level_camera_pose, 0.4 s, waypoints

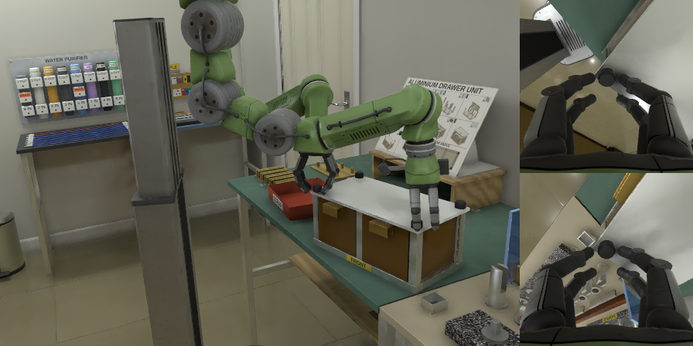R 337 442 977, 10 99 -3, 30 0 96, 33, tips 18 -25 146, 18 24 146, -18 24 147, -18 -24 146. L 125 443 1232, -4 99 -10, 95 0 -30, 32, tips 18 24 147, 18 -24 147, -18 -24 147, -18 24 147. Base. Camera 621, -2 30 95, 100 6 0
R584610494510599497530500596033t500500500i500500500m500500500r500500500 L531611558496599490595500470032t500500500i500500500m500500500r500500500 B500500500

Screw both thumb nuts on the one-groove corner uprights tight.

R584611497510599503473500596024t500503500i500497500m500497500r500503500 L534611558502599490596500527028t500498500i500501500m500501500r500498500
